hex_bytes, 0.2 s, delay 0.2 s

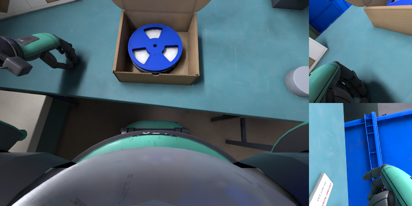R 413 283 582, 41 74 53, -61 -20 76, 72, tips 15 -12 123, 15 105 124, 6 44 74, -10 40 66, -21 39 59. L -284 355 225, 5 100 2, -34 4 -94, 7, tips 16 -38 121, 20 -59 123, 4 -62 123, -13 -68 121, -27 -70 109. Base. Head 0 63. Camera 366, 0 97 23, 100 0 0

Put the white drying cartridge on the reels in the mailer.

84B82D7CB8EA88479C402800800800800800800800800800800800800800800800800800800800800800BFB800800800800800800800800800800800800800800800800800800800800
